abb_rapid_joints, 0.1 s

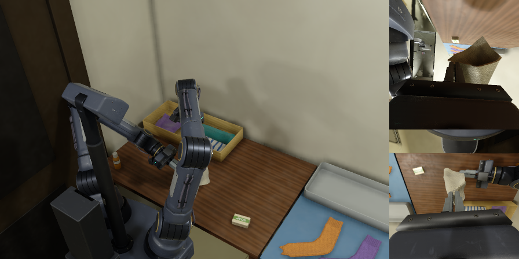R joints -37 14 3 83 -16 96 35, 363 -70 359, 0 0 -100, -8 100 0, 4. L joints 32 36 47 129 50 27 -128, 341 -31 163, 0 -91 -40, 100 0 0, 3. Torso joints 492. Base. Camera -607 -828 1376, 62 47 -63, 57 -82 -5
T_ROB_R: MoveAbsJ [-36.6,13.6,3.4,83.1,-16.2,96.5,35.2], vmax, fine, tool0;
T_ROB_R: g_MoveTo 4.3;
T_ROB_L: MoveAbsJ [31.7,35.8,47.1,128.6,49.7,26.9,-127.6], vmax, fine, tool0;
T_ROB_L: g_MoveTo 2.9;
Set_torso [492.4];
Set_base [0.0,0.0,0.0];

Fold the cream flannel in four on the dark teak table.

T_ROB_R: MoveAbsJ [-36.6,13.6,3.4,83.2,-16.2,96.4,35.4], vmax, fine, tool0;
T_ROB_R: g_MoveTo 4.0;
T_ROB_L: MoveAbsJ [31.5,34.1,46.2,128.5,48.7,28.1,-126.1], vmax, fine, tool0;
T_ROB_L: g_MoveTo 0.0;
